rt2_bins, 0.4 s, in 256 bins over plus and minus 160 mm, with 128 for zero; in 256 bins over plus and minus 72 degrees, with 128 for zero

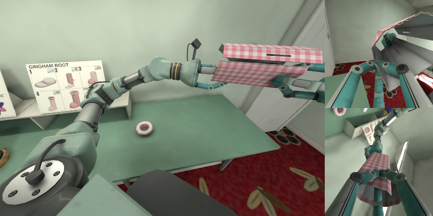R 472 -90 505, -9 100 -4, -30 1 95, 0, tips 0 -6 145, 3 4 145, -10 2 146. L 493 27 476, 21 -98 0, -75 -16 65, 0, tips 0 8 146, 5 -6 146, -6 -3 146. Base. Head 30 40. Camera 100 42 628, 66 38 -65, 50 -87 0

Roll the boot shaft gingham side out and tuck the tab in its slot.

0 128 128 128 128 128 128 216 128 128 128 128 128 128 128 128 128 130 129 119 114 186 124 237 128 137 129 137 123 130 120 123 130 128 128 128 128 128
